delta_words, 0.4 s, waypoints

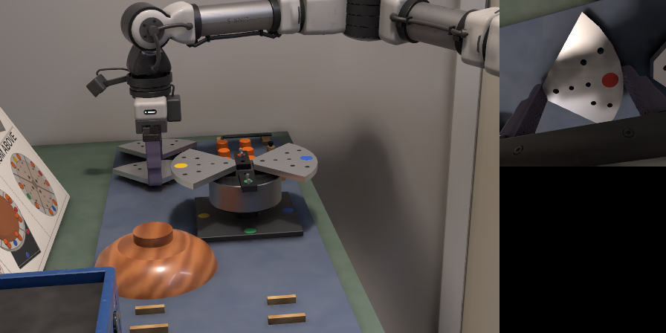R -162 415 1129, -1 100 0, -10 0 100, 87. Camera 446, -1 35 94, 100 3 0

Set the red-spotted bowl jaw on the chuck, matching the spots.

R right 14 up 66 near 11 tipaway 0 close 9
